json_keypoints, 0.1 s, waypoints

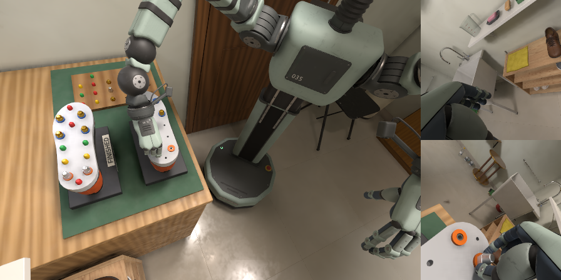R 510 -339 188, 0 0 -100, 70 71 0, 4, tips 11 29 104, 13 54 104, 5 37 56, -8 34 49. L 545 134 380, 0 0 -100, -100 0 0, 81, tips 13 10 103, 18 -89 104, 3 -89 105, -11 -90 102. Base. Camera 750 -158 737, -53 -8 -84, -38 91 15
{"right": {"points": [510.4, -339.2, 308.1, 501.9, -347.4, 188.1, 518.6, -330.5, 188.1], "thumb": [11.2, 29.1, 103.8], "index": [13.2, 54.1, 104.3], "middle": [5.5, 36.9, 55.6], "ring": [-8.2, 33.7, 49.3]}, "left": {"points": [545.0, 133.7, 500.1, 494.5, 134.0, 380.2, 595.1, 134.0, 380.0], "thumb": [12.6, 10.3, 103.3], "index": [17.8, -89.0, 104.3], "middle": [3.3, -89.5, 105.3], "ring": [-10.6, -90.1, 102.1]}, "base": [0.0, 0.0, 0.000]}

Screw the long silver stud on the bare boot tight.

{"right": {"points": [512.1, -336.8, 308.2, 502.6, -339.7, 188.2, 521.5, -333.1, 188.2], "thumb": [14.3, 38.4, 100.8], "index": [14.4, 49.9, 103.2], "middle": [5.5, 36.9, 54.0], "ring": [-8.2, 34.7, 48.0]}, "left": {"points": [546.0, 135.3, 499.4, 495.6, 135.4, 379.4, 596.2, 135.4, 379.4]}, "base": [-0.2, -0.3, 0.001]}
